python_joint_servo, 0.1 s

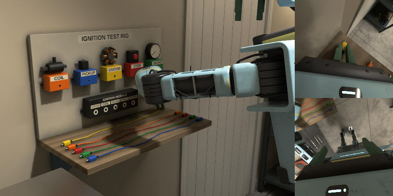R joints 150 6 -73 84 -48 111 -88, 298 20 1354, 0 0 -100, 0 -100 0, 110. L joints 95 32 -85 70 96 -46 -24, 667 129 947, 37 -54 -76, -82 -58 1, 12. Torso joints 467. Camera -470 1021 1383, 78 -56 -26, -58 -81 0
right.servo_j([2.614, 0.108, -1.266, 1.464, -0.846, 1.941, -1.530])
right.gripper.move(0.110)
left.servo_j([1.663, 0.565, -1.479, 1.227, 1.676, -0.806, -0.413])
left.gripper.move(0.012)
torso.move(0.467)

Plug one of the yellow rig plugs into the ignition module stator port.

right.servo_j([2.616, 0.108, -1.265, 1.464, -0.845, 1.941, -1.528])
left.servo_j([1.703, 0.589, -1.512, 1.282, 1.673, -0.800, -0.356])
left.gripper.move(0.000)
